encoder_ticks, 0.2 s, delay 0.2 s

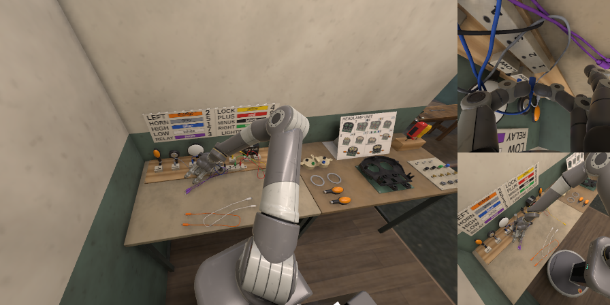R joints 44 60 43 106 -74 3 -87, 713 13 76, 51 36 -78, -67 74 -9, 4, tips 0 -17 160, 30 94 176, 0 10 160, -30 94 176. Torso joints 868. Base. Camera 14 122 889, 64 -29 -71, -41 -91 0
2544,2726,2534,3257,1205,2086,1054,4,0,-17,160,30,94,176,0,10,160,-30,94,176,868,0,0,2048

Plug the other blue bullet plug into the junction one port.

2479,2695,2450,3258,1263,2010,1072,0,0,-6,153,30,93,177,0,-4,153,-30,94,176,867,0,0,2048
